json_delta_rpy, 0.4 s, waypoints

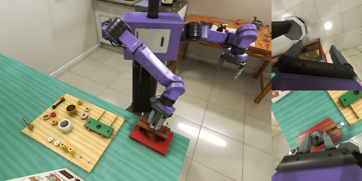R 551 0 925, 33 -38 -87, -75 -66 0, 43. L 291 409 1051, 0 0 -100, 87 50 0, 94. Base. Camera 978 -98 1553, -72 1 -69, 0 100 2

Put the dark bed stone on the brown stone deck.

{"right": {"position": {"x": 0.0, "y": 0.4, "z": -0.7}, "grip": 0.59}, "left": {"position": {"x": -0.1, "y": 0.0, "z": 0.0}}, "base": {"forward": 0.2, "left": 0.0, "turn_left": 0.0}}
